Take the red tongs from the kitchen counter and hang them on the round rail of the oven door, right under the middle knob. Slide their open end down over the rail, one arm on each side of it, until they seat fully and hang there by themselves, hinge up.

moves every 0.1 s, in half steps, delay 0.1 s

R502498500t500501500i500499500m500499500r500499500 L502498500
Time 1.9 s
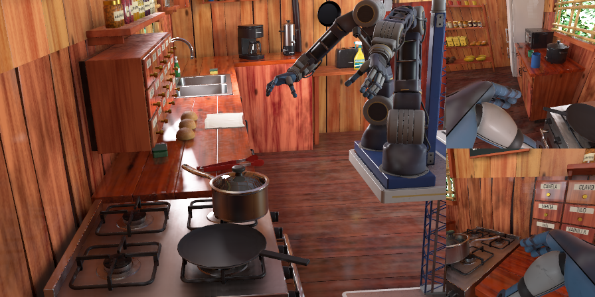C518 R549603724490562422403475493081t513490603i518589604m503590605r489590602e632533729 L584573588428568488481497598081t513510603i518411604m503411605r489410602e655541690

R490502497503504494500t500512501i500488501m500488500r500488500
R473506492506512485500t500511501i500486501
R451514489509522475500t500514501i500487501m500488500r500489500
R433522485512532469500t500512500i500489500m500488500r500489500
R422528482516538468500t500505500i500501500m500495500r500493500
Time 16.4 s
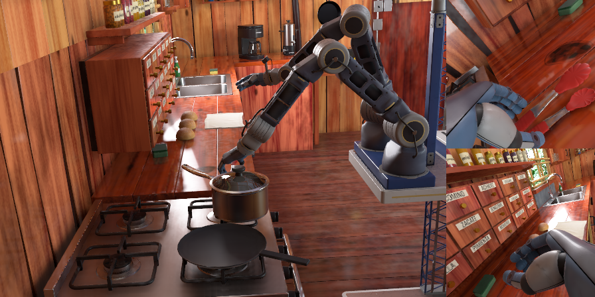C518 R509600762408535484483500599013t513527604i518552605m503551605r490552602e614538710 L496660669502595531600500493039t513487605i518435605m503435605r490435602e579559649

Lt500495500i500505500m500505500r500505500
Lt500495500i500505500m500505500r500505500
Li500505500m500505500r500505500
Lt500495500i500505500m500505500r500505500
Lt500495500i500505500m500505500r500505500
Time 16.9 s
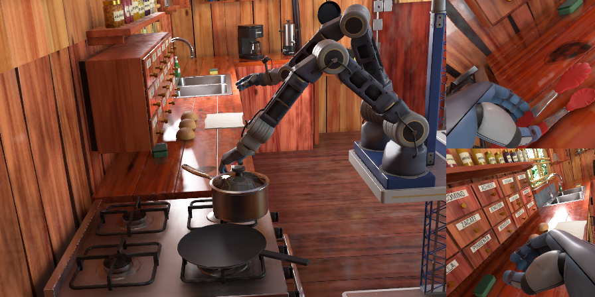C518 R509600762408535484483500599013t513527604i518552605m503551605r490552602e614538710 L496660669502595531600500493023t513479605i518443605m503443605r490443602e579560649

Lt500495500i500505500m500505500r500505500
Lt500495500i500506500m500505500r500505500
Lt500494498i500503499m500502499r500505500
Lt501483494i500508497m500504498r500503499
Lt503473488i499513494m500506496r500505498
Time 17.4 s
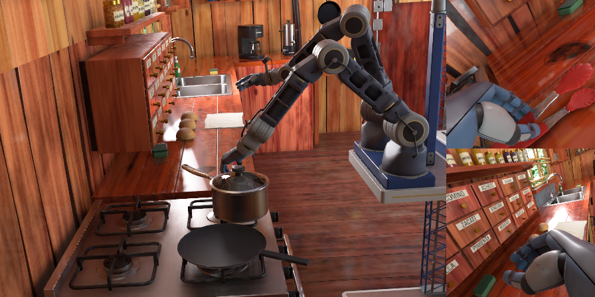C518 R509600762408535484483500599013t513527604i518552605m503551605r490552602e614538710 L496660669502595531600500493015t513476605i518449606m503448606r489448603e579560649

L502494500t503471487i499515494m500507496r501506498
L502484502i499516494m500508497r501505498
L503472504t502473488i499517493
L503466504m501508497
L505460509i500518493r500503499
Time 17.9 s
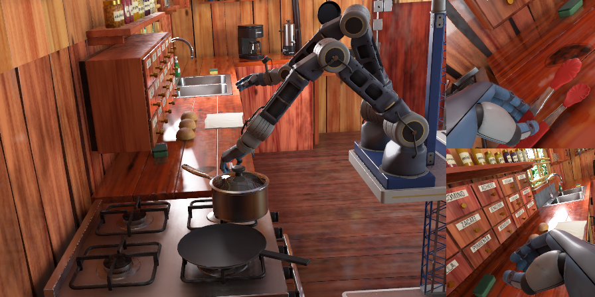C518 R509600762408535484483500599013t513527604i518552605m503551605r490552602e614538710 L496657669502595531600500493012t514473604i517448606m503449605r490450602e580558651

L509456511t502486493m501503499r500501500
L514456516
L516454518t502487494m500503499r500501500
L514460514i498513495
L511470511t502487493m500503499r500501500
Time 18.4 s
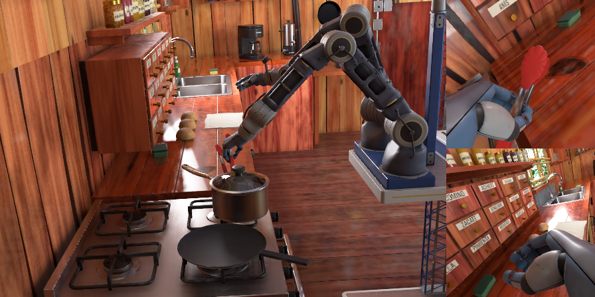C518 R509600762408535484483500599013t513527604i518552605m503551605r490552602e614538710 L498646673502595531600500493000t514459600i519454604m504456603r490454601e587552656

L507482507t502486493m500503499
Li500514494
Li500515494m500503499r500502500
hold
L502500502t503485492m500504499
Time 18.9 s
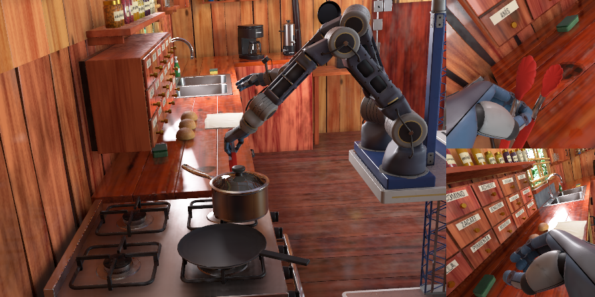C518 R509600762408535484483500599013t513527604i518552605m503551605r490552602e614539710 L500642674502595531600500493000t513458600i517454605m504457603r490454601e590550658

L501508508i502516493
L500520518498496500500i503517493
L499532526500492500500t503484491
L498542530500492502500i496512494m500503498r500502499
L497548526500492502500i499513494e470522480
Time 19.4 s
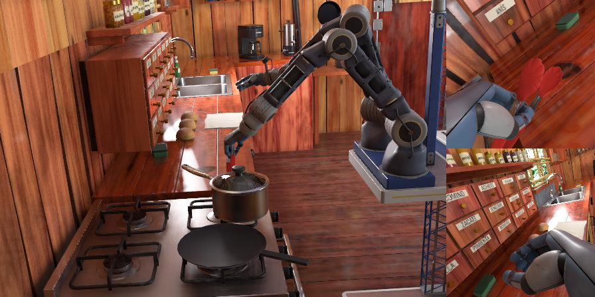C518 R509600762408535484483500599013t513527604i518552605m503551605r490552602e614538710 L499647678501595531600500496000t512458600i518456605m503458603r490455602e588552659

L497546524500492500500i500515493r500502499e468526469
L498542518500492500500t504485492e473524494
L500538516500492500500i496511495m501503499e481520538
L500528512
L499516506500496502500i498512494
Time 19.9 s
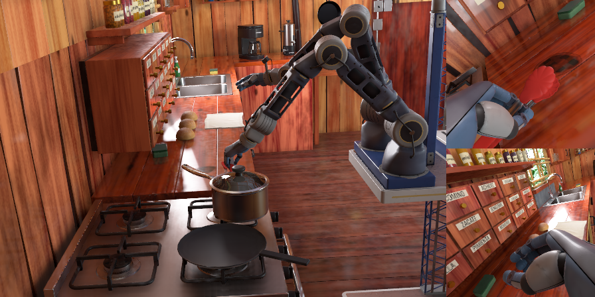C518 R509600762408535484483500599013t513527604i518552605m503551605r490552602e614538710 L498660684499595530600500503000t512456600i518457604m503458603r490457600e581558659

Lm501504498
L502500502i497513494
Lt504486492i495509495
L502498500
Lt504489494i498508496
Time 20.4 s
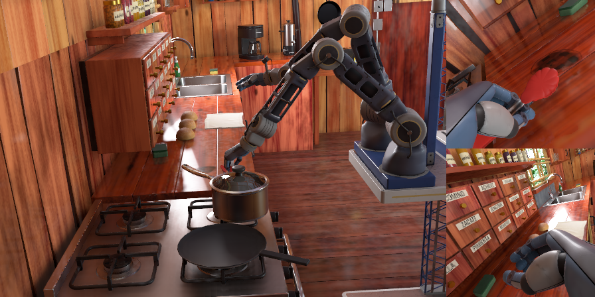C518 R509600762408535484483500599013t513527604i518552605m503551605r490552602e614538710 L498663685498595530600501505000t512455599i518459603m504458603r490457600e580559664

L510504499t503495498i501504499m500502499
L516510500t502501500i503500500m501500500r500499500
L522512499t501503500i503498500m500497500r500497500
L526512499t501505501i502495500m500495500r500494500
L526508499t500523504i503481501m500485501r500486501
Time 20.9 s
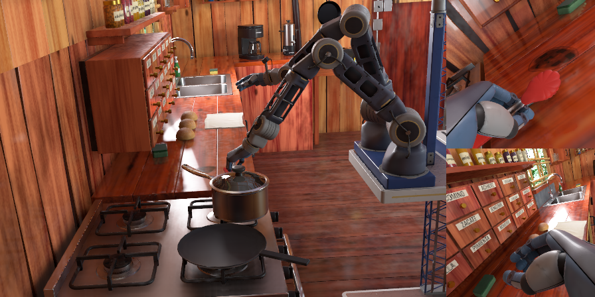C518 R509600762408535484483500599013t513527604i518552605m503551605r490552602e614538710 L501665685498595530600501505000t512456599i519458603m503456603r490456600e580559668

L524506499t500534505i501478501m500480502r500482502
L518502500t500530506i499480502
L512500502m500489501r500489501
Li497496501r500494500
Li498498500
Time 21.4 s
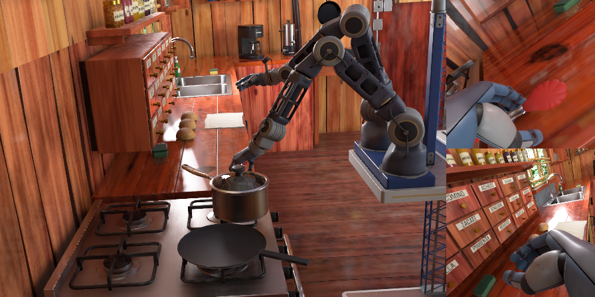C518 R509600762408535484483500599013t513527604i518552605m503551605r490552602e614538710 L506666685498595530600501505038t512486604i520435605m503436605r490437602e582559672

Lt501501500r500498500
L502496498
L502494498
L502492500
L502490500
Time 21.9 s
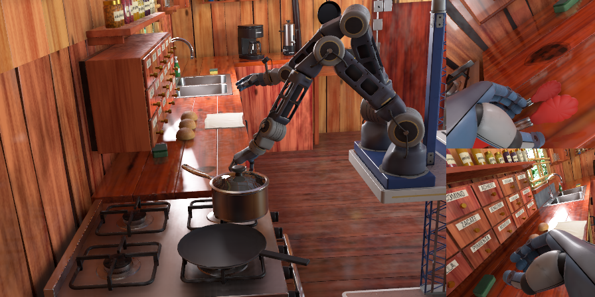C518 R509600762408535484483500599013t513527604i518552605m503551605r490552602e614538710 L506666685498595530600501505042t513488605i518433605m503434605r490433602e583558672

L502486500
L502476498
L503462494
L502448488
L502438484e527470435
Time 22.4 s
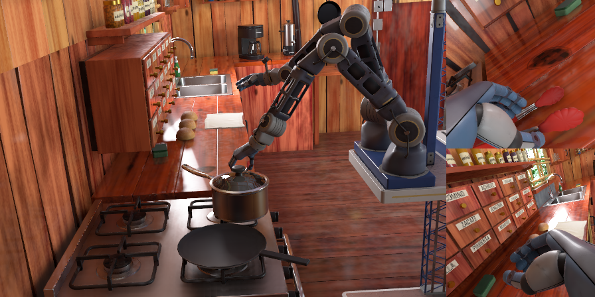C518 R509600762408535484483500599013t513527604i518552605m503551605r490552602e614538710 L506661684498595530600501505042t513488605i518433605m503434605r490433602e585555668

L502444484e523476430
L502456486e518484444
L501474492
L502490498
hold
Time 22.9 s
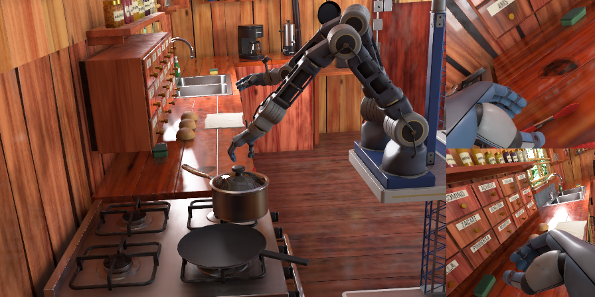C518 R509600762408535484483500599013t513527604i518552605m503551605r490552602e614538710 L506648681498595530600501505042t513488605i518433605m503434605r490433602e591549654

hold
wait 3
L502500500
hold
hold
Rt500496500i500503500m500504500r500504500 L502486484500498500500e509494507
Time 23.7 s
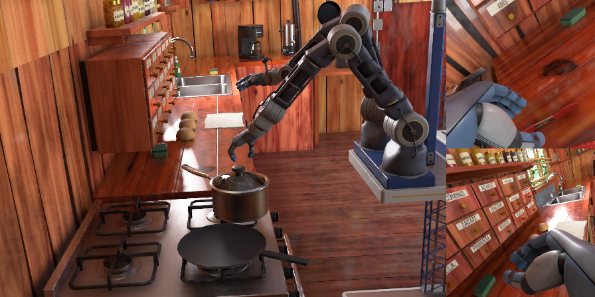C518 R509600762408535484483500599013t513527604i518552605m503551605r490552602e614538710 L506649681498595530600501505042t513488605i518433605m503434605r490433602e591549653

Rt500485500i500515500m500515500r500515500 L501472466500494500500e518488518
L500464458500492500500e523484523
L500462452500490500500e524486519
L501458446500488500500e524486513
L504454440500488500500
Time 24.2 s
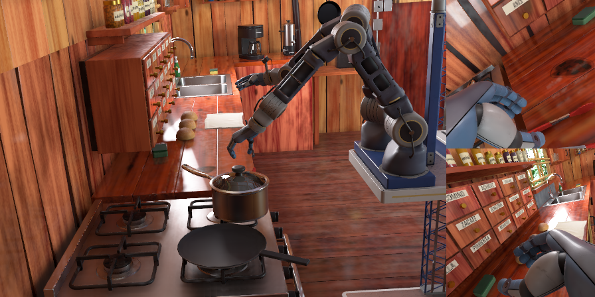C518 R509600762408535484483500599040t512513604i518566605m503565605r490566602e614538710 L505642672496595530599501511042t513488605i518433605m503434605r490433602e596546657

L504452436500486500500
L505452430500484500500
L508448424500484500500
L511446421500484500500
L515446417500484500500
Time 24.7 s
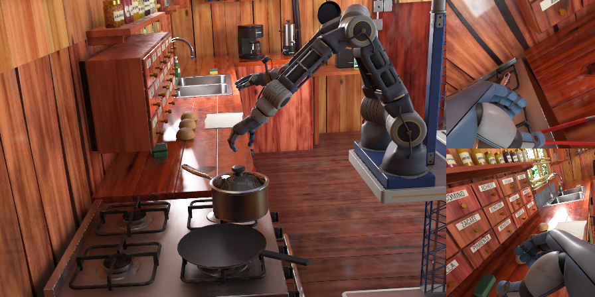C518 R509600762408535484483500599043t512512604i518567605m503566605r490567602e614538710 L506629653492595530597500524042t513488605i518433605m503434605r490433602e603542658

R503500496 L519448416500482500500
R501502480502496498500 L522446412498480500500
R499506462506490497500 L526448411498480500500
R496510441509482495500 L530448409500480500500
R494514425509478495500 L534450408500480500500
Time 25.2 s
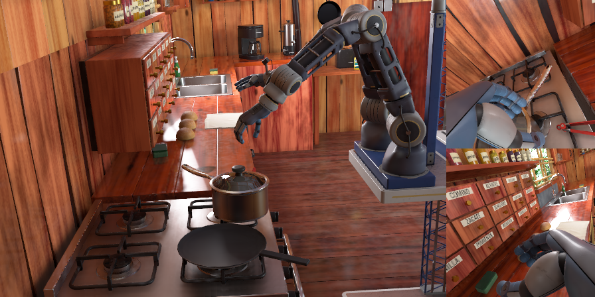C518 R509601757409537482480498598043t512512604i518567605m503566605r490567602e614538709 L510615630487595527591501541042t513488605i518433605m503434605r490433602e609539656

R493514416511476495500 L538454408500478500500e512496498
R493514414511476493500 L542456409500478500500e505498505
R493516414511476493500 L546458411500480500500e499500508
R494516412511476493500 L550462412500480500500e499500504
R494516412511476493500 L552466416500478500500e498500502
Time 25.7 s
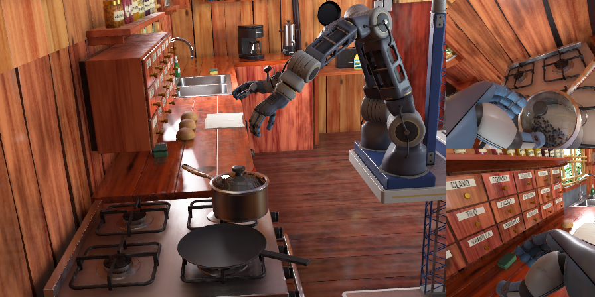C518 R506606734417544467458490590043t512512604i518567605m503566605r490567602e616538705 L521602604482595525581500558042t513488605i518433605m503434605r490433602e612538656

R492516412511476493500 L557468419498478500500e496502501
R492518410513474494500 L559470423498478500500e492504503
R492518410513474494500 L560472425500478500500e494502497
R492520410511474493500 L562476430500480500500
R492524410511474493500 L565482434500480500500e497502492
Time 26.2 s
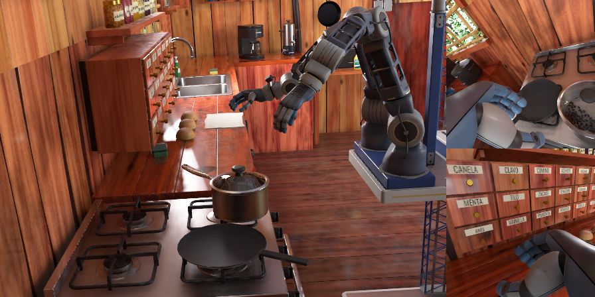C518 R504611709430554454438484576043t512512604i518567605m503566605r490567602e615540699 L535594582477595520567501574042t513488605i518433605m503434605r490433602e611538656

R492528410511474493500 L564484440500480500500e490504497
R494532410513474492500 L562486444500482500500
R494536412513474492500 L561488450500484500500
R493540414511474493500e474524466 L563490454500484500500
R493546418511476493500 L560490458500484500500
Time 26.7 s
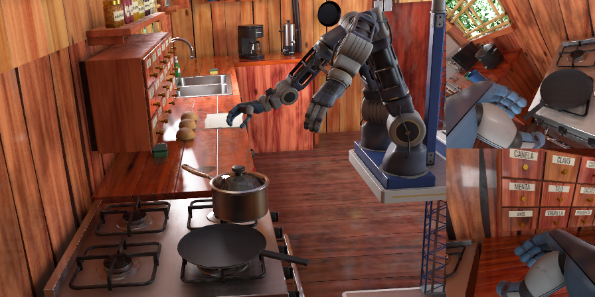C518 R501621684447565446420481556043t512512604i518567605m503566605r490567602e610544692 L552590565474595516553501585042t513488605i518433605m503434605r490433602e611538653

R494552421511476493500 L556492461500484500500
R495558429509478495500 L553494467498486498500
R495562433509478495500 L550496472498488498500e493502495
R496564437509480495500 L546498476500488500500e486506496
R496562441509482495500 L541498479500488500500e489506494
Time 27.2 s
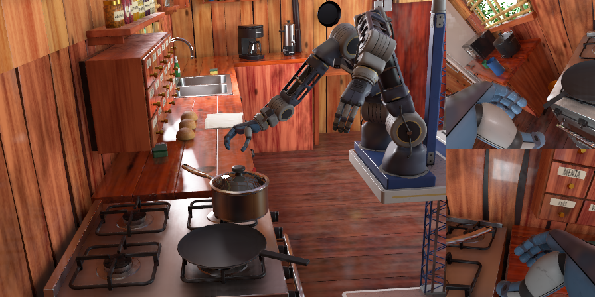C518 R500636662463573442408482535043t512512604i518567605m503566605r490567602e600553683 L567589554472595512541501591042t513488605i518433605m503434605r490433602e612538650

R499550449509484495500 L537498481500490500500
R499536466506488497500 L532498484500492500500
R500518484 L519498492
R501504496500498500500
hold
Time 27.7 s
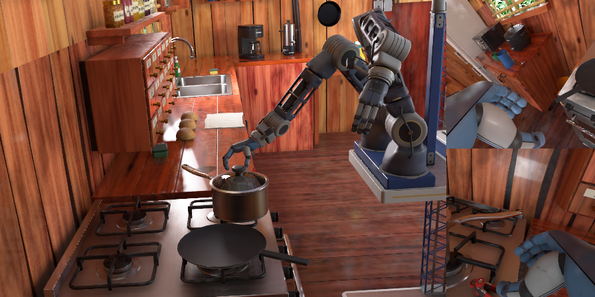C518 R499649651473578443404483523043t512512604i518567605m503566605r490567602e594561678 L575589549471595510533500594042t513488605i518433605m503434605r490433602e611539649

hold
R503514496
R499532490
R498550486
R498560486 L504498501
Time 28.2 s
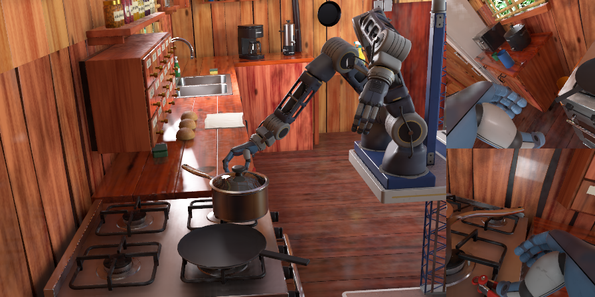C518 R498653649473578443404483522043t512512604i518567605m503566605r490567602e592564676 L575589549472595510533500594042t513488605i518433605m503434605r490433602e611539649

R499560490e480550467
R501552496e484544472
R502538500e486532482 L502498502
R502522500e491520491
R502508500
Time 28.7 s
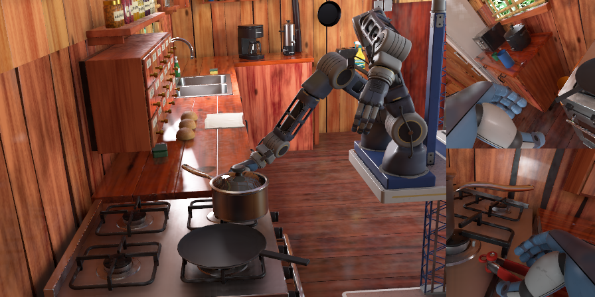C518 R498668647473578443404483522043t512512604i518567605m503566605r490567602e587575669 L575589549472595510533500594042t513488605i518433605m503434605r490433602e611539649

hold
hold
R500500500511502491500t500512500i500488500m500488500r500488500
R500502498520502483500
R500500498516502486500t500512500i500488500m500487500r500488500
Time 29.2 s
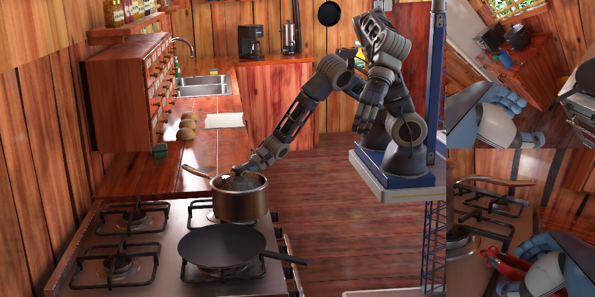C518 R498669647475580446404485522039t512513604i518565605m503565606r490565602e587576669 L575589549472595510533500594042t513488605i518433605m503434605r490433602e611539649

Rt500503500m500494500
Ri500499499m500499499r500499500
Rt501507498i499497499m500498498r500498499
Rt501513496i499495498m500497498r500497499
Rt501514496i499494498r500497499
Rt501514496i500493498m501495498
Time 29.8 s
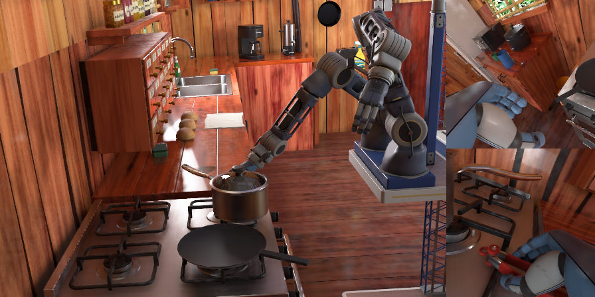C518 R498670647480585452403490522020t513522604i517554605m503555605r489555602e588574670 L575589549472595510533500594042t513488605i518433605m503434605r490433602e611539649

R502496502
R502486502494500501500
R501472504488498502500m500495499
R503458504479498503500
R503444506471498502500
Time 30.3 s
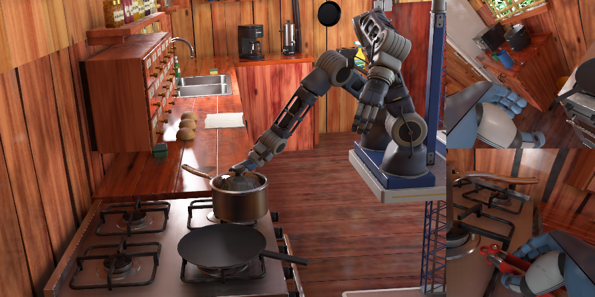C518 R498667647479583448403490522019t513523604i518554605m504554605r489554602e587572672 L575589549472595510533500594042t513488605i518433605m503434605r490433602e611539649

R503434508467496504500e495462556
R504428513465496503500
R506426517463498503500
R505424523463498505500
R508424531465498503500
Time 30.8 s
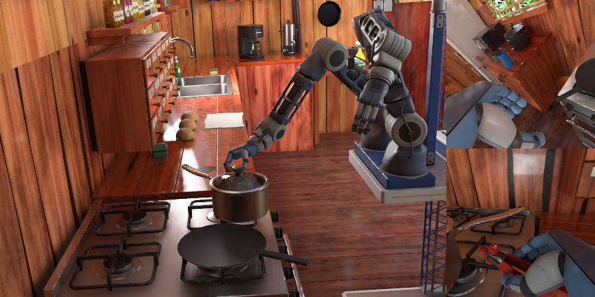C518 R498649649478562425403493523018t513523604i518553605m503554605r489554602e586562688 L575589549472595510533500594042t513488605i518433605m503434605r490433602e611539649

R511422540467498502500e511466554
R512424548471498502500e516468549
R513430552475498503500
R515436556482498502500t500512497r500497499
R515442556486500500500
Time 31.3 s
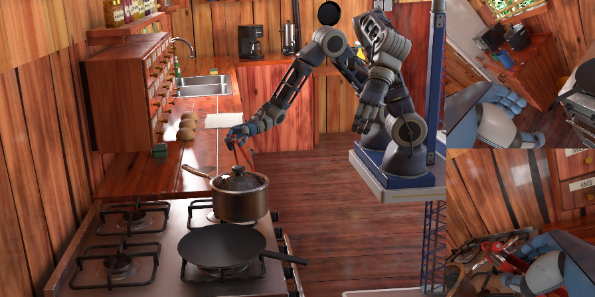C518 R501628660478538410403497523018t513523604i518553605m503554605r489555602e590553702 L575589550472595510533500594042t513488605i518433605m503434605r490433602e611539649

R513446554490500499500
R513450550
R511450542500500498500
R508450531502500498500
R506458519
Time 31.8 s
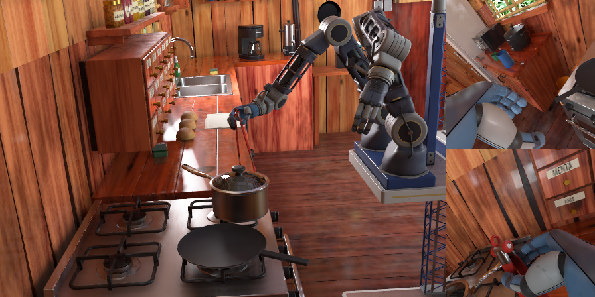C518 R504614674478531407403500523018t513523604i518553605m503554605r489554602e598546712 L575589550472595510533500594042t513488605i518433605m503434605r490433602e611539649

R505468509504500501500
R504480503
hold
hold
hold
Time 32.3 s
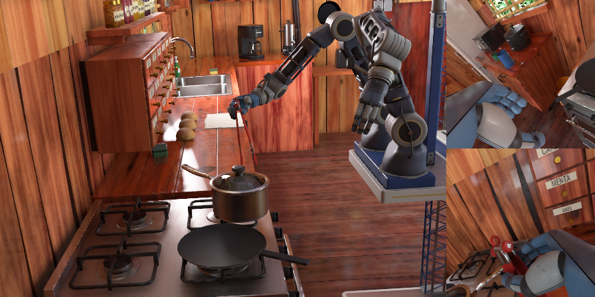C518 R504607676478533408403499523018t513523604i518553605m503554605r489554602e603543714 L575589550472595510533500594042t513488605i518433605m503434605r490433602e611539649

hold
Re497500510
Re495500520
Re497500524
R502498500e497502524
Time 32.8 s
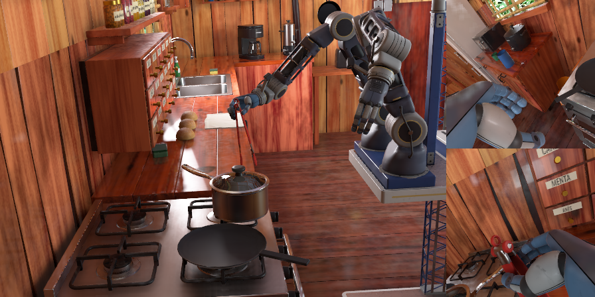C518 R504607676478533408403499523018t513523604i518553605m503554605r489554602e602542716 L575589550472595510533500594042t513488605i518433605m503434605r490433602e611539649

R504498499e499500520
R511494495
R522492489t499512497i500495499r501498499
R531490480500498498500
R540488473
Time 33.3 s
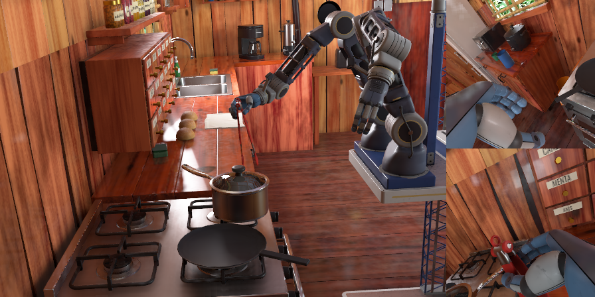C518 R506607675478533408403499523018t512523604i518553605m503554605r489554602e604542720 L575589550472595510533500594042t513488605i518433605m503434605r490433602e611539649

R549486468502498500500
R553486465502498500500
R558490457502496500500
R561494452500494500500
R564498446500494500500
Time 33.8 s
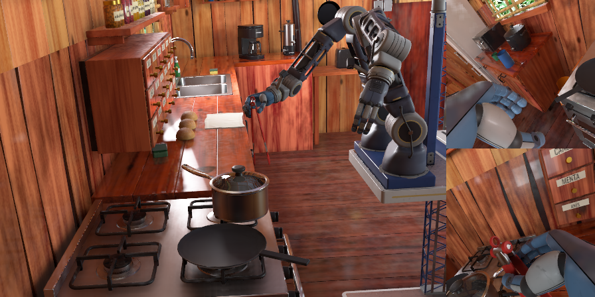C518 R519604665481534408402500520018t512523604i518553605m503554605r490555602e614538718 L575589550472595510533500594042t513488605i518433605m503434605r490433602e611539649

R566502440502492500500
R567508436502492500500t501513497r500498499
R565512434502492498500
R560516431502492498500
R554522425500492500500
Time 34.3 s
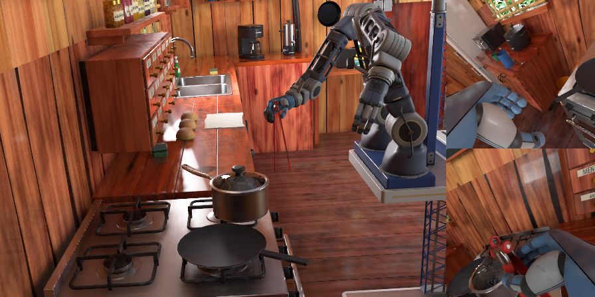C518 R537606648487535407401500514018t512523604i518553605m503554605r490555602e621536715 L575589550472595510533500594042t513488605i518433605m503434605r490433602e611539649

R547530421500494500500
R539538420
R529542419502498500500
R521544418
R515546421
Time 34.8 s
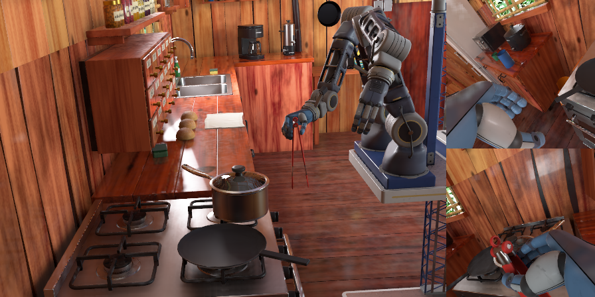C518 R548615627491536407400500509017t512523604i518553605m503554605r490555602e615539705 L575589550472595510533501594042t513488605i518433605m503434605r490433602e611539649

R510548423500502500500
R504550424502504500500e470540425
R502550426e474544426
R502550428500502500500t502512496r500499500
R501550430500504500500
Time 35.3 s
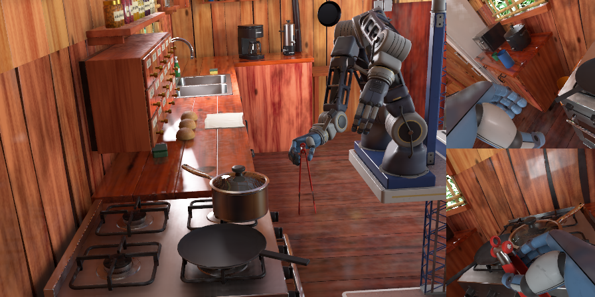C518 R550629605490537408401500511017t512523604i518553605m503554606r490555602e605549686 L575589549472595510533501594042t513488605i518433605m503434605r490433602e611539649

R501548430e471554446
R503542436500502500500e472552456
R500534452500504500500e483542463
R503522466
R502508486
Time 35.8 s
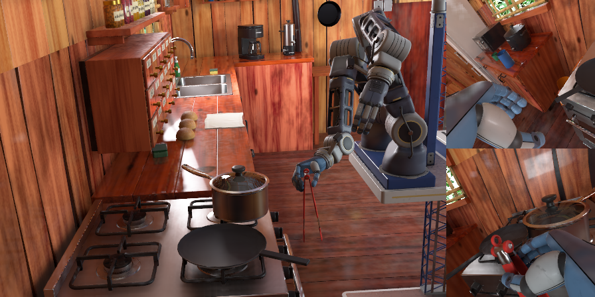C518 R549642587487537408401500514018t513523604i518553605m503554606r490555602e598563672 L575589549472595510533501594042t513488605i518433605m503434605r490433602e611539649

hold
R502496502
hold
R498500498502500502500
R493504489501498504500
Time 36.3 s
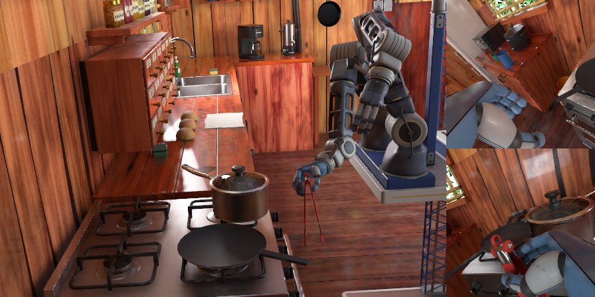C518 R549644585487537408401500514018t513523604i518553605m503554606r490555602e598564670 L575589549472595510533500594042t513488605i518433605m503434605r490433602e611539649

R487510478501496506500
R480516469503496508500
R477520463503496510500
R475522460502496512500
R478526469503496510500
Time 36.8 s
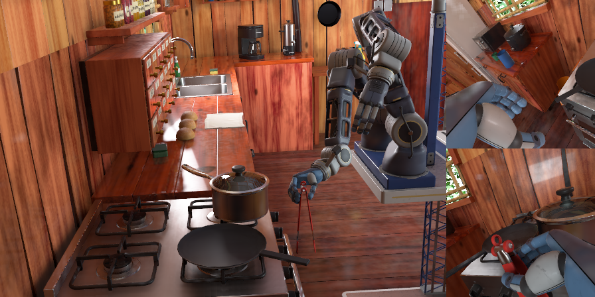C518 R545648578487538408401493511018t513523604i518554605m503554606r490555602e595571666 L575589549472595510533500594042t513488605i518433605m503434605r490433602e611539649

R485538488501498506500
R493552505
R496560514500500502500
R500564518
R499572524
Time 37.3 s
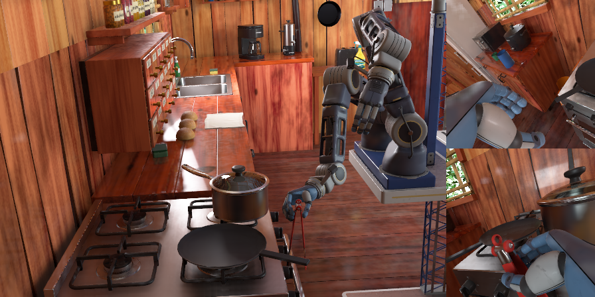C518 R540660575487539409401487509018t513523604i518554605m503554606r490555602e590583660 L575589549472595510533500594042t513488605i518433605m503434605r490433602e611539649

R499580526
R499586526
R499588526t500512497m500495498e481568487
R498586528e483572488
R499580522e485570492
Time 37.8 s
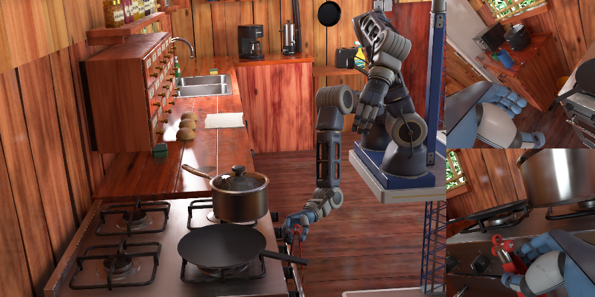C518 R539683581487539409401487509018t513523604i518554605m503554606r490555602e584600657 L575589549472595510533500594042t513488605i518433605m503434605r490433602e611539649

R499572510e491566493
R501556494e499558490
R501538478
R502524472
R503522476
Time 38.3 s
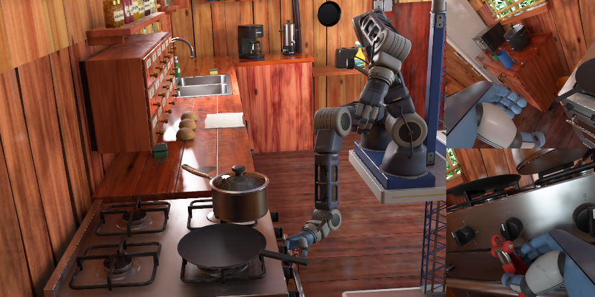C518 R539701581487538409401487509018t512523604i518554605m503554606r490555602e583616655 L575589549472595510533500594042t513488605i518433605m503434605r490433602e611539649

R502520484
R503516494
R504512501
R504512503
hold
